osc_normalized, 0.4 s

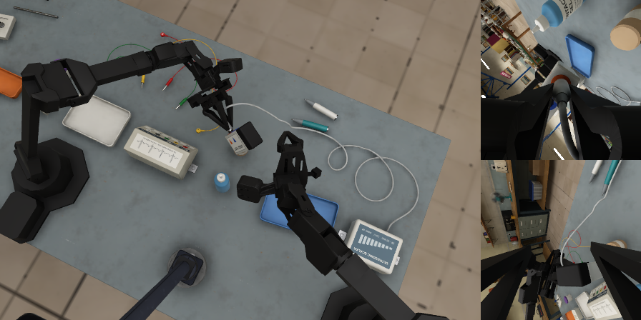R 333 -105 269, 75 43 -51, -44 -26 -86, 62. L 358 49 170, -50 -78 -37, 74 -17 -65, 15. Camera 45 -130 1106, 25 12 -96, 43 -90 0

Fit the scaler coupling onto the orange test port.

[-0.024, -0.017, 0.104, -0.341, 0.032, 0.219, -1.00, 0.032, -0.107, 0.041, 0.161, 0.078, 0.087, 0.87]
